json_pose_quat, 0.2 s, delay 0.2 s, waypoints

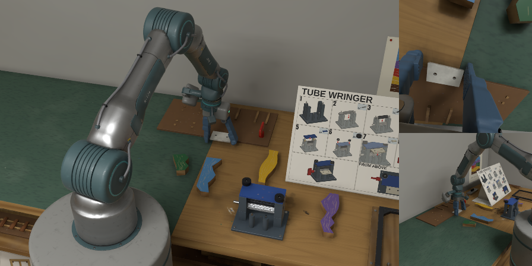R 640 71 19, -3 7 -100, -27 96 7, 79. Base. Camera -662 -732 1238, 66 43 -62, 52 -85 -3
{"arm": {"position": [0.640, 0.071, 0.019], "rotation": [0.008, 0.134, -0.990, -0.037], "gripper": 0.079}, "base": [0.000, 0.000, 0.000]}

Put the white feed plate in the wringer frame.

{"arm": {"position": [0.641, 0.069, 0.013], "rotation": [0.008, 0.129, -0.991, -0.033]}, "base": [0.001, 0.000, 0.000]}
